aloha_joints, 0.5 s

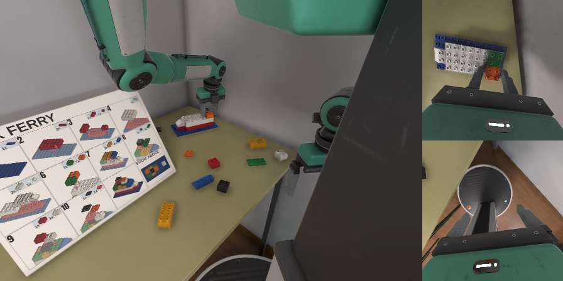R joints -37 16 -40 126 -12 -88 41, 124 -102 108, 0 0 -100, 0 -100 0, 110. L joints 37 12 -59 63 27 -73 63, 633 94 66, 19 6 -98, 31 -95 0, 42. Torso joints 857. Base. Camera -204 190 491, 82 -10 -56, -12 -99 1
[0.649, 0.203, -1.029, 1.105, 0.476, -1.282, 1.100, 0.39, -0.648, 0.284, -0.696, 2.207, -0.217, -1.537, 0.723, 1.00, 0.857, 0.000, 0.000, 0.000]

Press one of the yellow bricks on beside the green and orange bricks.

[0.655, 0.245, -1.038, 1.323, 0.516, -1.462, 1.134, 0.72, -0.648, 0.285, -0.695, 2.206, -0.216, -1.536, 0.724, 1.00, 0.857, 0.000, 0.000, 0.000]
